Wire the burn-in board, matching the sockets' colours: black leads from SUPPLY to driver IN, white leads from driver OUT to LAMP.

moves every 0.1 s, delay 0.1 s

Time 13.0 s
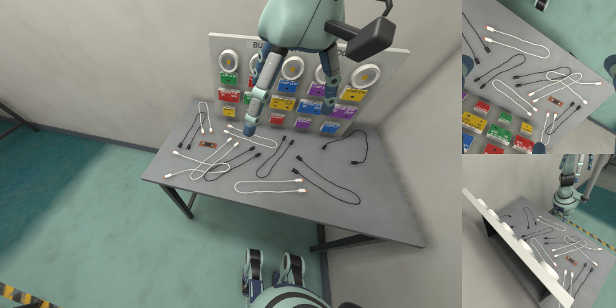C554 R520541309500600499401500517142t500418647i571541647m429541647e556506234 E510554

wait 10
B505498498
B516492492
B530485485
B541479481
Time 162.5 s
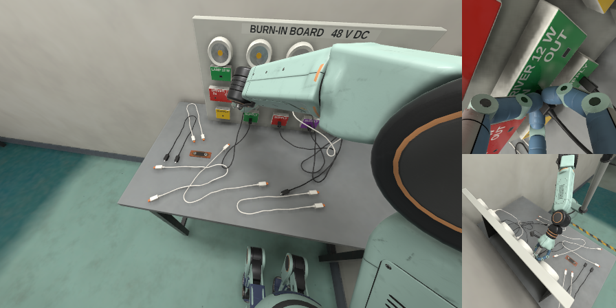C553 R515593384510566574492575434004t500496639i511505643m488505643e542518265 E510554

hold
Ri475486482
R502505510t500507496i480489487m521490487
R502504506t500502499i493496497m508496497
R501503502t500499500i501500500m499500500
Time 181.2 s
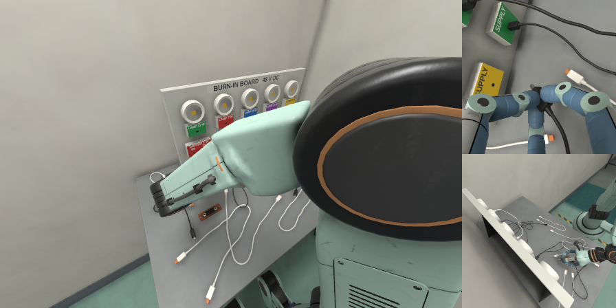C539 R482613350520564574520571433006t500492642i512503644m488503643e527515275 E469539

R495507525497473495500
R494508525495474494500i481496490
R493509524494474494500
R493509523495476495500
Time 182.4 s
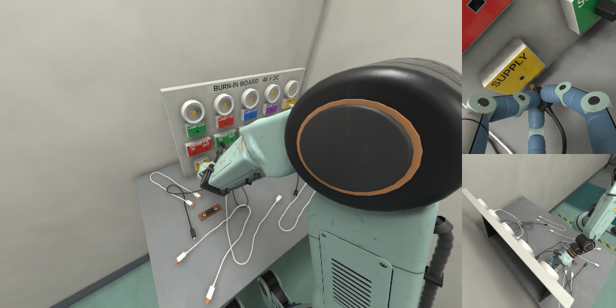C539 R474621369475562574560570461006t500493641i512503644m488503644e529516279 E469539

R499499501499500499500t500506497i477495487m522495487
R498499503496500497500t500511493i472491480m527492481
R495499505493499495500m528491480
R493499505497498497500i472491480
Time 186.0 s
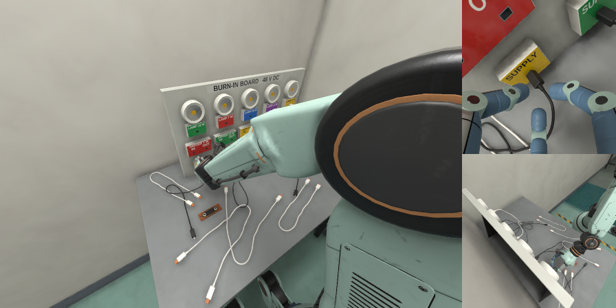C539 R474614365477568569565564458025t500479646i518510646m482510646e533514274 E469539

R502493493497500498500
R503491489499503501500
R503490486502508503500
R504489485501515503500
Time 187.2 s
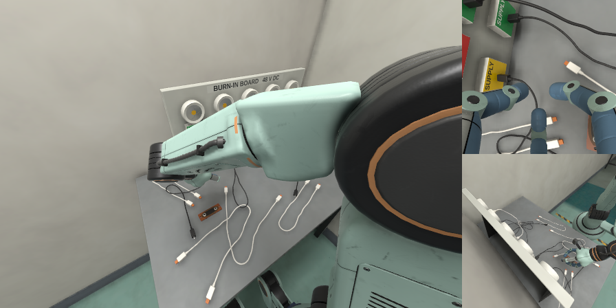C539 R480603347523578559509558419026t500479647i519511647m482510646e533513272 E469539

R504496484497527503500
R504497484497527504500
R504498483498527504500
R505498484499527503500
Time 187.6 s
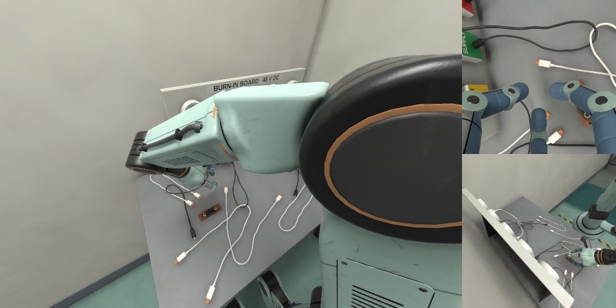C539 R482602340539582542473554420026t500479647i519511647m482510646e528515274 E469539

R505499483499527503500
R505500483499527503500
R505500484500527503500
R505500484500527502500
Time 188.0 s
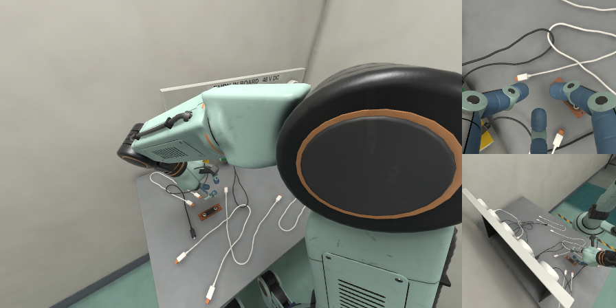C539 R484601331548584524441551438026t500479647i518511647m482510646e525516276 E469539

R505500483500527502500
R505500483501527501500
R506500483501527501500
R505500483501527501500
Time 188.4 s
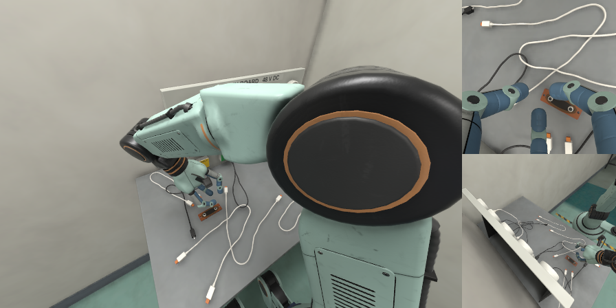C539 R487601323552585504420551468026t500479647i518511647m482510646e524517277 E469539

R505500483501527500500
R505500483501527500500
R505501483500527500500
R505501483500527499500
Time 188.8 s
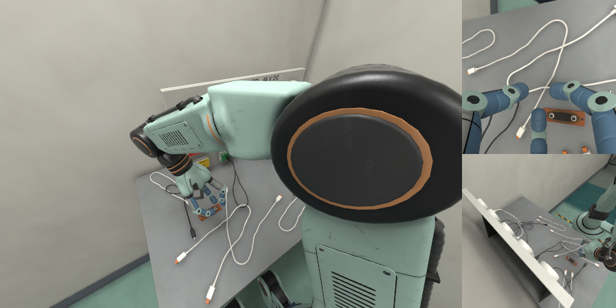C539 R489601315549586485414550505026t500479647i519511647m482510646e525517278 E469539

R504501483500527498500
R503501483500527498500
R502501482500526498500
R501502482500527498500
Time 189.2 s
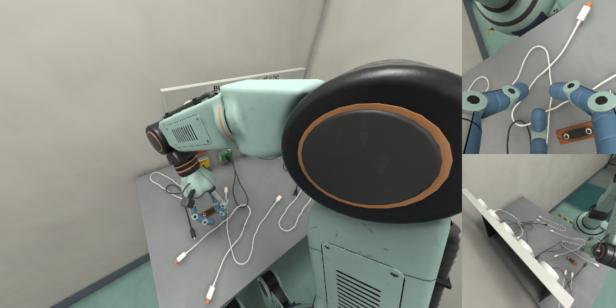C539 R490602307541584466424553539026t500479647i519511647m482510646e527516277 E469539

R499504483499527498500
R496505485498527498500
R492505487498526498500
R488507493497527497500
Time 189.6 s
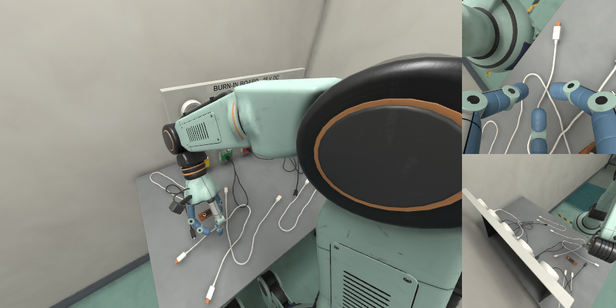C539 R489603299527583451448556565026t500479647i519511647m482510646e530515276 E469539

R485508498496527497500
R484508503496527498500
R485509505496527498500
R486510505496527499500
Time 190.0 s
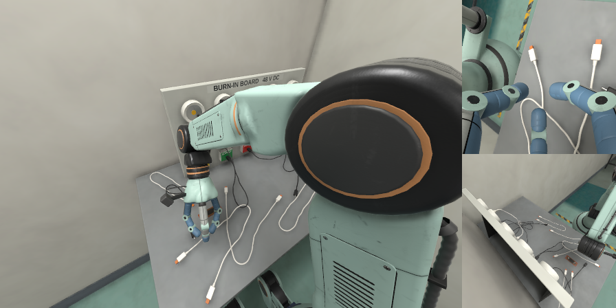C539 R483606298511579440476561576026t500479647i519511647m482510646e529516279 E469539

R487511504495527499500
R489513503495526499500
R490515502495526500500
R491516501494527501500
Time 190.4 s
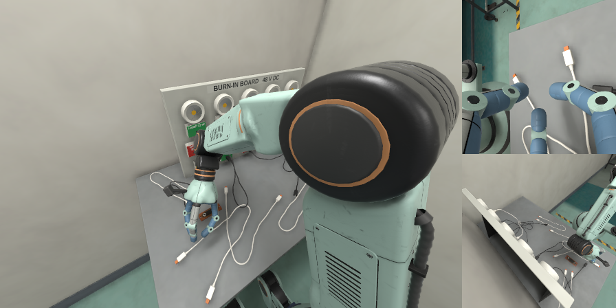C539 R476612300484574435513567573026t500479647i519511647m482510646e528517282 E469539

R493517500493527502500
R495517500494525502500
R496517499494523502500
R497515498496518502500
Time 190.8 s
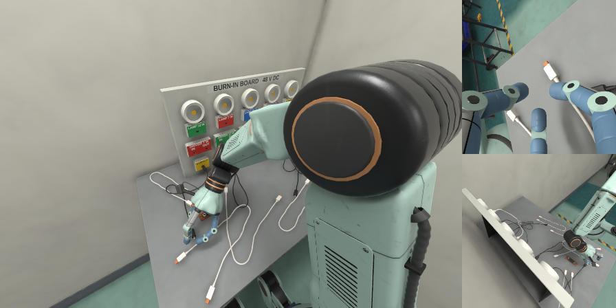C539 R472619300458567439537574556026t500479647i519511647m482510646e530517283 E469539

R498512498497511502500
R499508499499505501500
R499505500
R499502499
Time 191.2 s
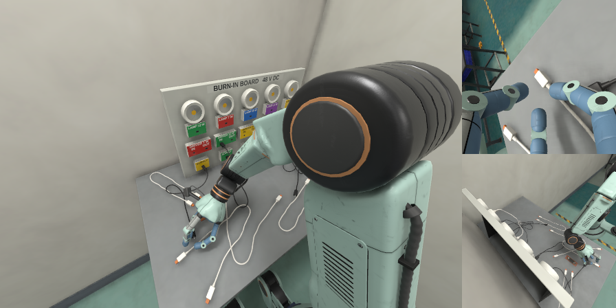C539 R471624300448564444544577547026t500479647i518511647m482510646e530517284 E469539

R500501499500500500500
hold
hold
R498500498
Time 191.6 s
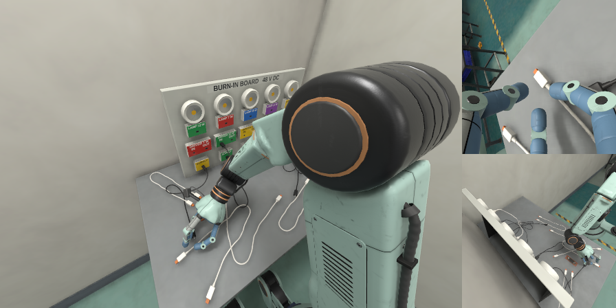C539 R471624299447564444544577547026t500479647i518511647m482510646e530517284 E469539

R495502496500501500500
R491504492500502500500
R489505489500503500500
R488508487500503500500
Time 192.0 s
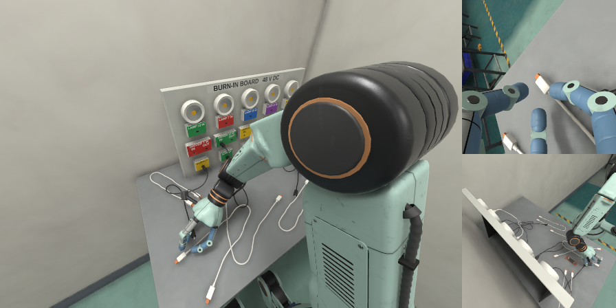C539 R468625297446564445545577546026t500479647i518511647m482510646e529517284 E469539

R489509488500503500500
R492508492500502500500
R496507496
R498507499500501500500
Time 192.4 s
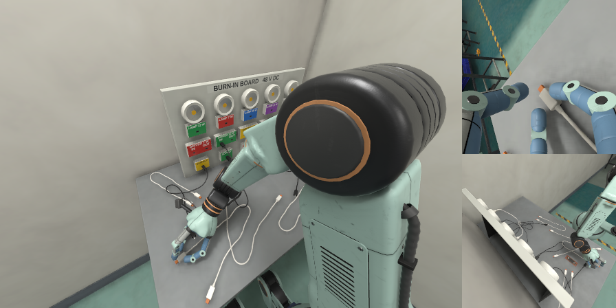C539 R464629293445564447546577545026t500479647i518511647m482510646e528518283 E469539

R500508500i499499500
R500506500t500504499i494497498m505497498
R500504501t500504500i497498500m503498500
R500504501t500503499i496498498m504499499
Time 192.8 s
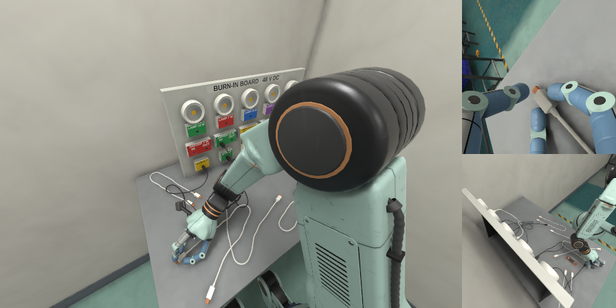C539 R464632292445564447547577544021t500481646i516509646m484509646e527519285 E469539

R500503500t500506498i492496497m508497497
R500503499t500510496i487494494m513495494
R500503500t500509496i487494494m512495494
R500502500m512496494
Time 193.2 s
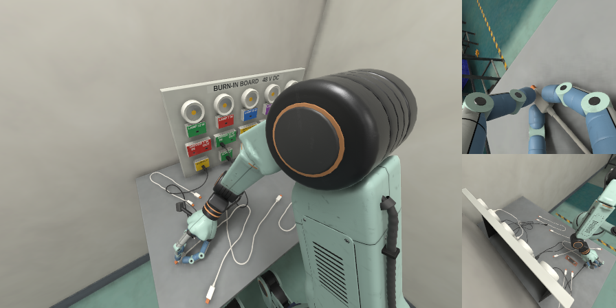C539 R464633292445564447547577544009t500489643i512504644m487504644e526519286 E469539

hold
hold
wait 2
R500497500
R500493500
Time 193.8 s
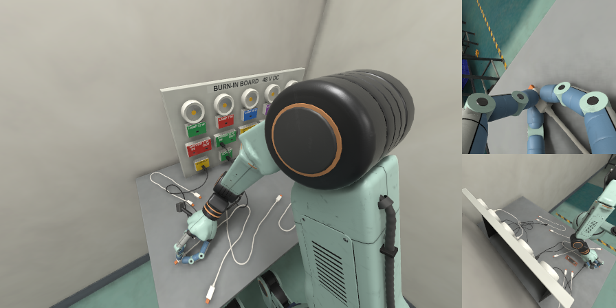C539 R464633292445564447547577544007t500491642i512503644m487503644e526519286 E469539

R500488500
R500487500i488498494m512499495
R500491500
hold
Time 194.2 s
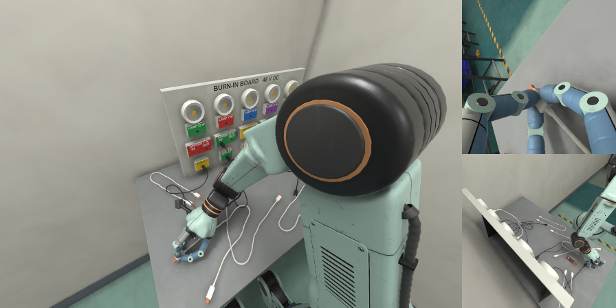C539 R464628293444564447547576544007t500491642i512503644m487503644e528518283 E469539

hold
hold
R501495500t500505497i484495491m517495491
R502490501t500506497i482495490m518495490
R505481503m518495490
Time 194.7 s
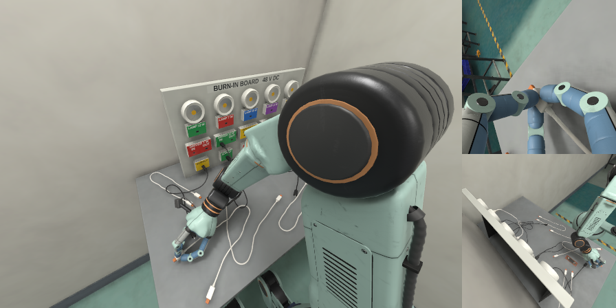C539 R464627292445564447547577544007t500491642i512503644m487503644e529517282 E469539

R507471504i482495489
R510461505
R512454506
R513450507
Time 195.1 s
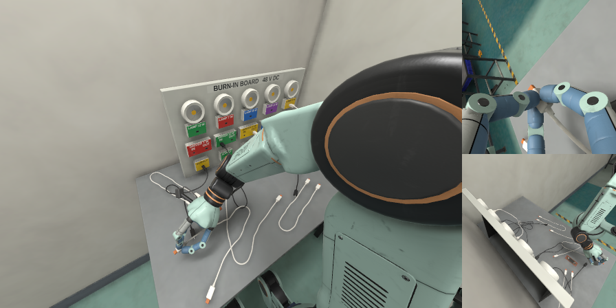C539 R467615294444564448547577544006t500492642i512503644m487503644e535513274 E469539

R513448507
R514449508
R517451510m519495490
R523457516
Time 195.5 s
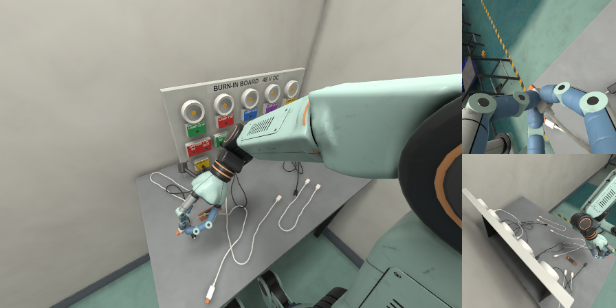C539 R473593298444564448547576544006t500492642i512503644m487503644e542510262 E469539

R530466522
R537480528
R541493531500500499500i482496490
R543501533501503498500
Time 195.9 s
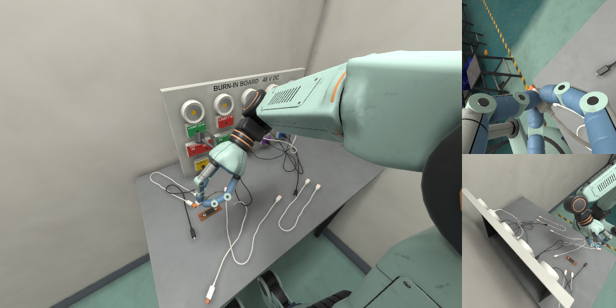C539 R485578307444564448547577544006t500492642i512503644m487503644e541510259 E469539

R543505532503506496500t500504498m519496489
R543507531505512494500
R542507532506518491500
R541506534506520490500i481496490
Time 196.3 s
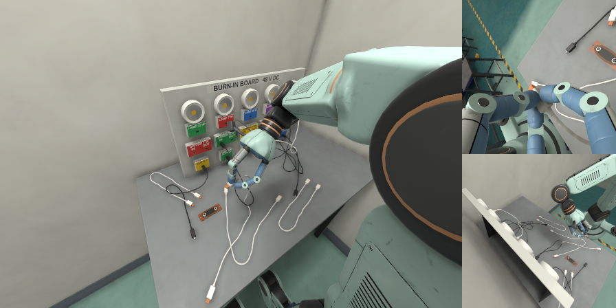C539 R504579321442569457555572542006t500492642i512503644m487503644e538511264 E469539

R540506536506521490500
R538507537505522491500
R537507539503523492500i481496489
R535506541502523493500
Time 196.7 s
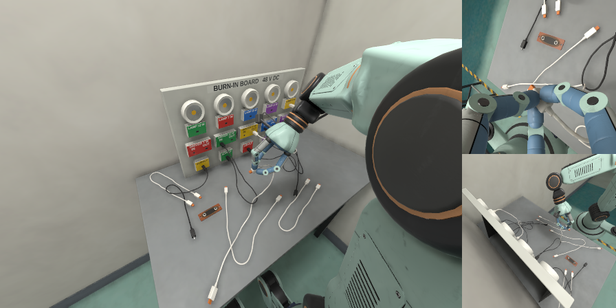C539 R522581337443580481575560526006t500492642i512503644m487503644e538511266 E469539

R534506543502522494500
R532506544502522496500
R531507545501523498500
R529507546501523499500
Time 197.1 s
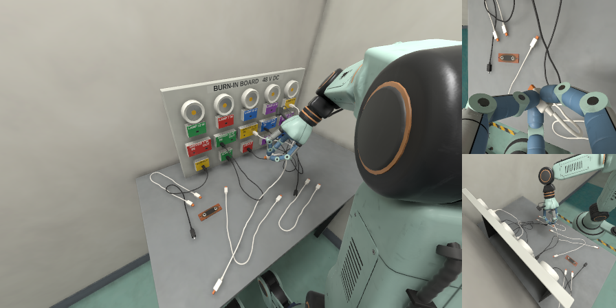C539 R536583356446584501584554501006t500492642i512503644m487503644e540513274 E469539

R528506547501522500500m520496489
R526506547502522502500
R526507548503523503500
R525507548504523504500
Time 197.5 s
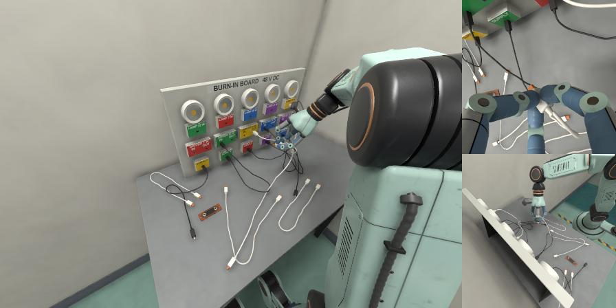C539 R548586376449584519580554473006t500492642i512503644m488503644e546516285 E469539

R524507548505523505500m520497489
R524508549506523506500
R521509549507522507500
R514512549509522507500t500503498i480496489
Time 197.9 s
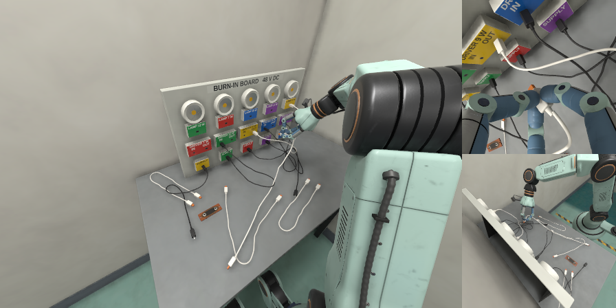C539 R559588397453579540563561452006t500492642i512503644m488503644e551520295 E469539

R507516548509521506500
R500518540508516505500
R494517531506511503500
R493513521
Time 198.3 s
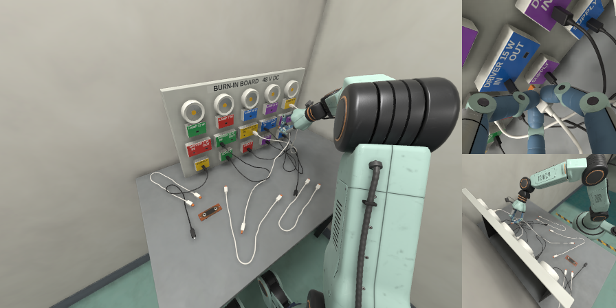C539 R563593417461569560542572445006t500492642i512503644m488503644e554525302 E469539

R495509512
R498505506501501500500
R499502502
Rt500503499
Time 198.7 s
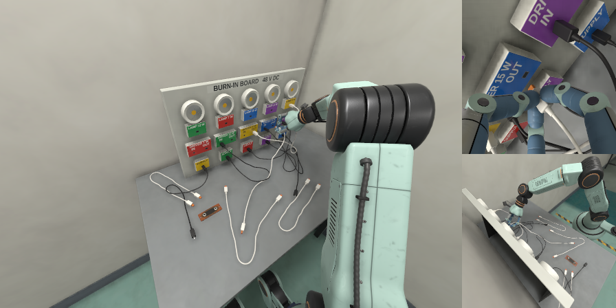C539 R561597423463568564539574445006t500492642i512503644m488503644e553527306 E469539

hold
Rt500506497i477495486m524495486
R499501503500499500500t500511494i472491480m529492480
R498501507500498500500t500511493i471491479m530491479
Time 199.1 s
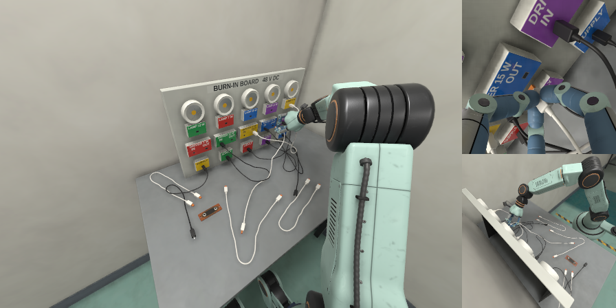C539 R560597423463567564539574445005t500492642i512503644m488503644e553527306 E469539

R498502509500497500500i471491478m530491478
R498501508500497500500
R498500506t500509494
R498499505
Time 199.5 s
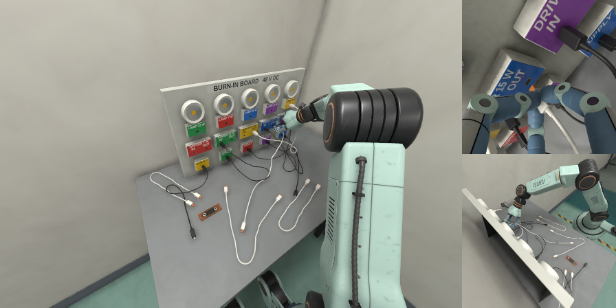C539 R559598427461567563541574446004t500494641i511503644m488503644e554530309 E469539

R498500504
R498500504i470491479
R498500503
R498501503t500508495
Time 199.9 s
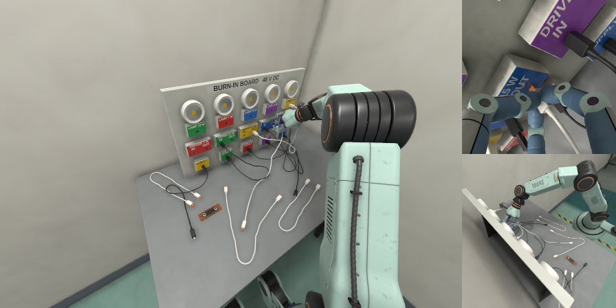C539 R559598429461567563541574446004t500494641i511503644m488503644e554531310 E469539

R497502505i470491478
R496503507m531491477
R494503508
R493504510m530491478
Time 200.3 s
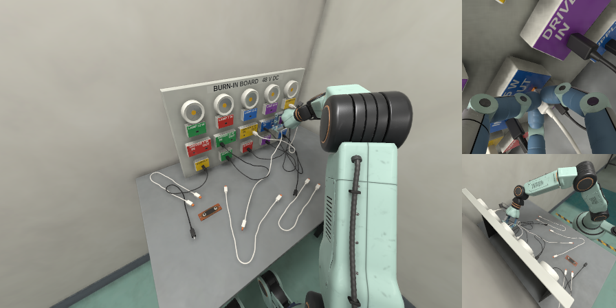C539 R558598430461567563541574446004t500494641i511504644m488503644e554531312 E469539

R493505511t500507496i471490479m530491478
R493505511
R493505511t500510493i474486480m527488480
R494505510m527487481
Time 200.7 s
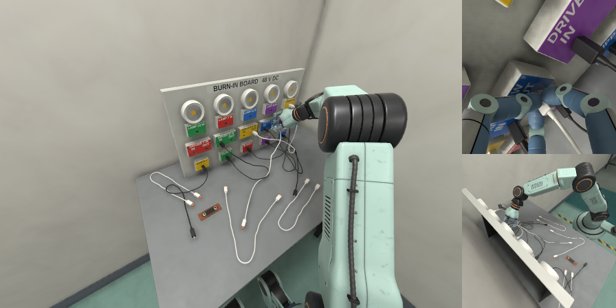C539 R557598432461567563541574446004t500496640i511506643m487505644e554532313 E469539

hold
hold
R496504506t500504497i486492492m515493492
R498503502t500500501i499500500m501500500
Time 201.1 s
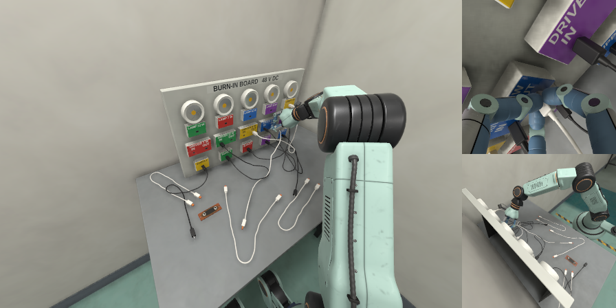C539 R557598432461567563541574446004t500496639i511506643m487505643e554533313 E469539

R500502500t500498500i502501500m499501500
R501501498t500497500i502502500m498502500
R503500494i501501500m499501500
R506496489
